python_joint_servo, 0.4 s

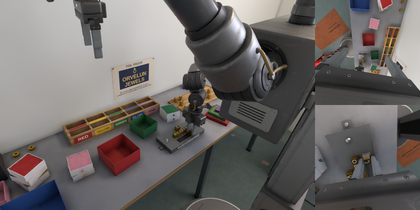R joints 77 -5 -122 107 -64 -21 -65, 327 -15 43, 0 0 -100, -100 8 0, 22. L joints 158 40 -144 104 -79 45 -151, 446 402 527, 0 0 -100, 96 -27 0, 110. Torso joints 843. Base. Camera -70 665 703, 57 -60 -55, -70 -71 4
right.servo_j([1.348, -0.093, -2.121, 1.859, -1.118, -0.362, -1.130])
right.gripper.move(0.022)
left.servo_j([2.750, 0.690, -2.506, 1.817, -1.381, 0.777, -2.633])
left.gripper.move(0.110)
torso.move(0.843)
base.move(0.000, 0.000, 0.000)

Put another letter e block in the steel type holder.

right.servo_j([1.364, -0.090, -2.110, 1.881, -1.130, -0.355, -1.112])
